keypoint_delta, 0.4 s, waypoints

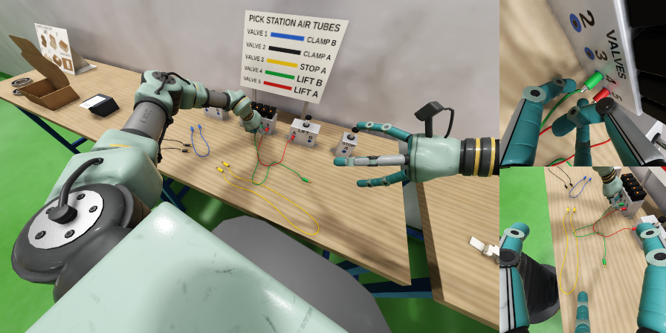R 246 291 253, -63 58 51, 77 40 50, 142, tips 0 -82 147, 71 41 147, -71 41 147. L 44 555 669, 36 85 38, 32 -50 81, 28, tips 0 -28 102, 17 -9 147, -17 -9 146. Base. Head 33 52. Camera 608, 0 79 61, 100 0 0

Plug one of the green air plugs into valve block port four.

R499500500 L514472449538498465506504478t500500500i499500500m500500500 B500500500
